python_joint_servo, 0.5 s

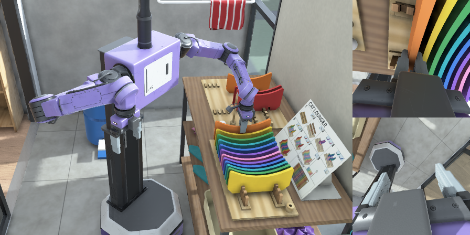R joints 79 101 129 122 -12 -148 85, 329 -429 419, 0 0 -100, 0 -100 0, 94. L joints 58 60 107 109 -78 -100 121, 466 250 133, 2 -2 -100, 68 -73 3, 15. Torso joints 831. Base. Camera 1027 -1140 1244, -46 67 -59, 81 59 4
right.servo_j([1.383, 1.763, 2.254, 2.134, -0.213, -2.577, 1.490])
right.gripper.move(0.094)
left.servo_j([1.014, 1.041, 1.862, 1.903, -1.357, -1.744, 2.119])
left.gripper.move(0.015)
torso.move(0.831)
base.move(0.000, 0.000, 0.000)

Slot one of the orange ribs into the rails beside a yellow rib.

right.servo_j([1.381, 1.760, 2.256, 2.133, -0.212, -2.579, 1.494])
left.servo_j([0.993, 1.020, 1.839, 1.865, -1.399, -1.699, 2.090])
left.gripper.move(0.006)
